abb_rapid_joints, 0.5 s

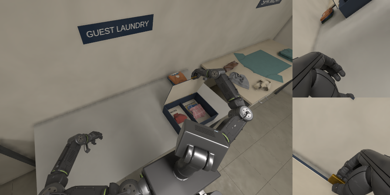R joints 96 84 -79 80 100 -55 -5, 550 -526 422, 28 15 -95, 96 0 28, 3, tips 12 30 104, 17 45 104, 3 45 105, -11 44 102, -24 46 92. L joints 77 69 -96 94 116 -46 -56, 496 297 163, 0 0 -100, -43 90 -1, 34, tips 13 -16 105, 18 -63 105, 3 -62 105, -11 -63 102, -23 -65 92. Torso joints 803. Base. Camera 29 197 1116, 55 -32 -77, -46 -89 5
T_ROB_R: MoveAbsJ [96.2,83.8,-78.6,79.6,100.1,-54.8,-5.0], vmax, fine, tool0;
T_ROB_R: g_MoveTo 2.8;
T_ROB_R: Set_thumb [12.4,29.6,104.3];
T_ROB_R: Set_index [17.1,44.8,104.4];
T_ROB_R: Set_middle [2.9,45.2,105.0];
T_ROB_R: Set_ring [-11.0,44.1,102.4];
T_ROB_R: Set_little [-23.8,46.1,92.0];
T_ROB_L: MoveAbsJ [77.4,69.4,-96.3,94.2,115.7,-46.0,-55.8], vmax, fine, tool0;
T_ROB_L: g_MoveTo 34.0;
T_ROB_L: Set_thumb [12.7,-15.9,104.7];
T_ROB_L: Set_index [17.6,-62.7,104.9];
T_ROB_L: Set_middle [3.2,-62.3,105.2];
T_ROB_L: Set_ring [-10.6,-62.9,102.1];
T_ROB_L: Set_little [-22.9,-64.6,91.8];
Set_torso [803.4];
Set_base [0.0,0.0,0.0];

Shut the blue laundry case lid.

T_ROB_R: MoveAbsJ [92.8,98.3,-79.9,93.3,108.8,-46.0,-8.9], vmax, fine, tool0;
T_ROB_R: g_MoveTo 0.0;
T_ROB_R: Set_thumb [13.0,39.5,101.3];
T_ROB_R: Set_index [16.9,42.2,103.5];
T_ROB_R: Set_middle [3.2,43.6,103.8];
T_ROB_R: Set_ring [-10.4,40.7,101.0];
T_ROB_R: Set_little [-23.5,44.7,91.1];
T_ROB_L: MoveAbsJ [77.4,69.3,-96.3,94.1,115.7,-46.0,-55.8], vmax, fine, tool0;
T_ROB_L: g_MoveTo 34.1;
T_ROB_L: Set_thumb [13.0,-16.1,104.6];
T_ROB_L: Set_ring [-10.4,-62.4,102.0];
T_ROB_L: Set_little [-23.2,-64.2,91.3];
Set_base [0.0,0.1,0.0];
